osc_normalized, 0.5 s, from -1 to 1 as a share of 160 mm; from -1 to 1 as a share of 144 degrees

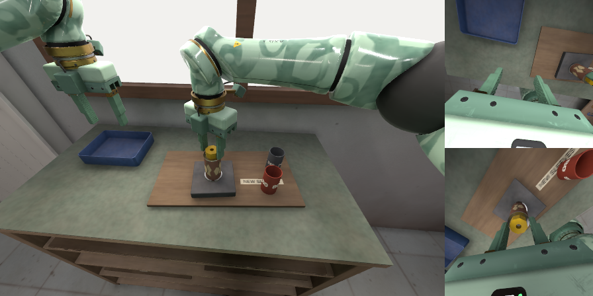R 534 67 139, 0 0 -100, -50 -86 0, 43. L 534 315 215, -1 1 -100, 0 -100 -1, 66. Base. Head 6 41. Camera 228 9 414, 75 8 -66, 10 -99 0

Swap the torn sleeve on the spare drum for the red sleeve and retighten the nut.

[0.003, 0.000, -0.002, -0.001, 0.001, -0.416, 0.23, 0.000, 0.000, 0.000, 0.000, 0.000, 0.000, -0.21, 0.000, 0.000, 0.000, 0.000, 0.000]
